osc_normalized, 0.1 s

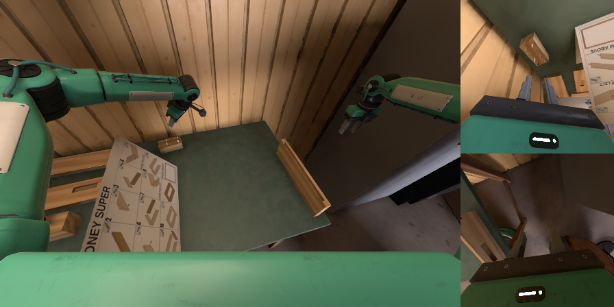R 662 -533 987, 0 0 -100, 13 -99 0, 48. L 703 260 1002, 13 52 -84, -94 33 6, 24. Base. Head 0 50. Camera 134 -2 1461, 64 0 -77, 0 -100 0

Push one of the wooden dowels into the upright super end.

[0.000, 0.000, 0.000, 0.000, 0.000, 0.000, 0.13, 0.052, 0.036, -0.094, 0.073, -0.038, 0.069, 0.56, 0.000, 0.000, 0.000, 0.000, 0.000]
